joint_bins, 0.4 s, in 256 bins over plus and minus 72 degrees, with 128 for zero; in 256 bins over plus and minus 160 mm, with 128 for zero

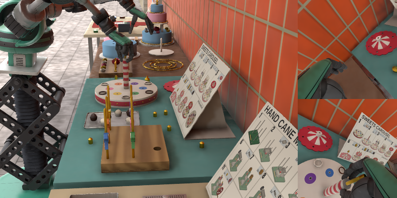R joints -43 143 49 124 71 -69 110, 471 -134 151, 1 1 -100, 92 -38 0, 16, tips 15 31 124, 25 63 125, 6 61 125, -10 43 56, -22 41 51. L joints 94 58 -77 101 -109 71 -147, 574 219 209, -1 1 -100, -98 20 1, 96, tips 15 12 123, 21 -106 124, 4 -106 125, -13 -107 122, -28 -104 102. Torso joints 256. Base. Camera 415 -1719 573, 10 93 -37, 99 -11 -1

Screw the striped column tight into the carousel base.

100 132 156 114 133 87 157 2 128 128 128 128 128 128 128 128 128 128 128 128 128 128 128 128 128 128 128 128 128 128 255 128 128 128 128 128 128 128 128 128 128 128 128 128 128 128 129 128 128 128
